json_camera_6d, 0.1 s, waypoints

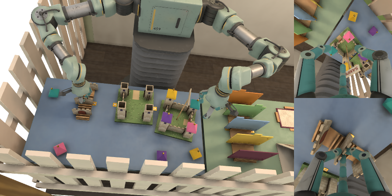R -335 -1 1181, -11 48 87, -4 -88 48, 9, tips 0 -12 147, 11 7 147, -11 6 148. L 268 45 976, -11 48 87, -42 77 -47, 68, tips 0 42 147, 36 -21 147, -36 -21 147. Base. Camera 1129, 11 -48 -87
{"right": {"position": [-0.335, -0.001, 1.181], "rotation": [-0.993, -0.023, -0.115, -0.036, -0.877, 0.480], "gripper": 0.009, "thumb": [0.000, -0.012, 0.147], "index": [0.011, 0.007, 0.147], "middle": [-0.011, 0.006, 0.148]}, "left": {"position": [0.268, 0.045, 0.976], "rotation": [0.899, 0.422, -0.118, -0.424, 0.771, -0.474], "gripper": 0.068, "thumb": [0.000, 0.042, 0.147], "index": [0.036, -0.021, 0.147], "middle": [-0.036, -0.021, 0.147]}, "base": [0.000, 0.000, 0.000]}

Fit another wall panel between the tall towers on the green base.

{"right": {"position": [-0.335, -0.001, 1.182], "rotation": [-0.993, -0.023, -0.115, -0.036, -0.877, 0.479], "gripper": 0.001, "thumb": [0.000, -0.012, 0.146], "index": [0.007, 0.004, 0.147], "middle": [-0.010, 0.005, 0.147]}, "left": {"position": [0.268, 0.045, 0.976], "rotation": [0.893, 0.432, -0.124, -0.436, 0.765, -0.474], "gripper": 0.069, "thumb": [0.000, 0.043, 0.146], "index": [0.037, -0.022, 0.147], "middle": [-0.037, -0.022, 0.147]}, "base": [0.000, 0.000, 0.000]}
